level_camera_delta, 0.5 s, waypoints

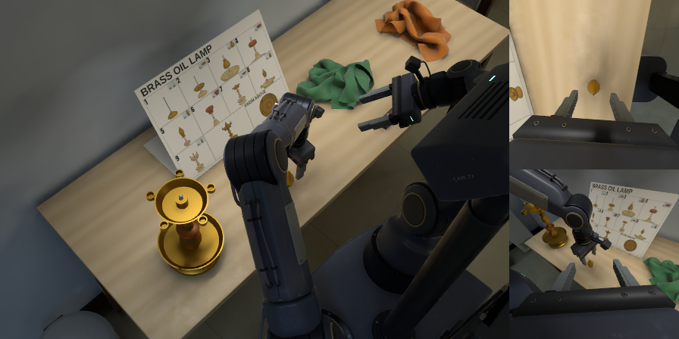R 251 910 755, -81 57 11, 14 0 99, 71. L 94 1114 745, 1 100 0, 65 0 -76, 60. Base. Camera 1199, 0 84 55, 100 0 0

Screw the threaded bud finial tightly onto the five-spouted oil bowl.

L498559500499499501500 B500500500
